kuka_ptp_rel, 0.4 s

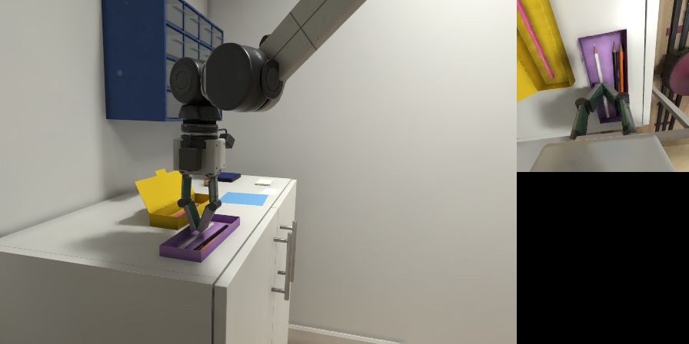R joints 25 64 130 0 90 -112, 773 -344 23, 0 0 -100, -100 4 0, 0. Torso joints 364. Camera 555 190 219, 20 -96 -17, -98 -21 4

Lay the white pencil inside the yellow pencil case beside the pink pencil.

PTP_REL {A1 -0.02, A2 0.43, A3 0.71, A4 0.00, A5 0.00, A6 0.03}
GRIP(12.0)
